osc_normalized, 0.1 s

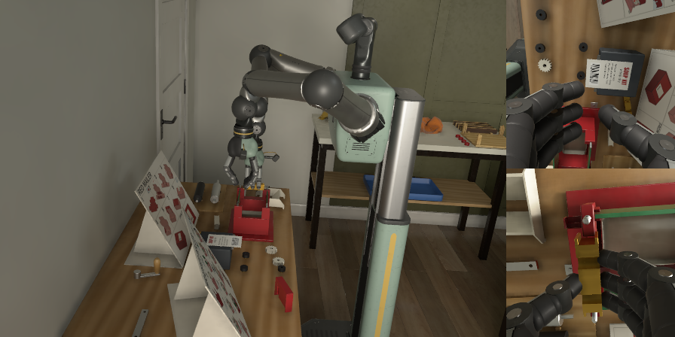R 403 -87 140, -1 -5 -100, 0 100 -5, 13, tips 0 -16 144, 23 15 146, 0 15 146, -23 15 146. L 436 301 307, 0 -1 -100, 100 0 0, 14, tips 0 17 145, 23 -15 146, 0 -15 146, -23 -15 146. Base. Camera 385 1793 909, 1 -94 -35, -100 -3 6

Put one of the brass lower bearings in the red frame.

[0.002, -0.001, -0.051, 0.000, 0.000, 0.000, 1.00, 0.000, 0.000, 0.000, 0.000, 0.000, 0.000, 0.000, 0.000, 0.000, 0.000, 0.000, 0.000, 0.000, 0.000, 0.000, 0.000, 0.000, 0.000, 0.77, 0.000, 0.000, 0.000, 0.000, 0.000, 0.000, 0.000, 0.000, 0.000, 0.000, 0.000, 0.000, 0.000, 0.000, 0.000]
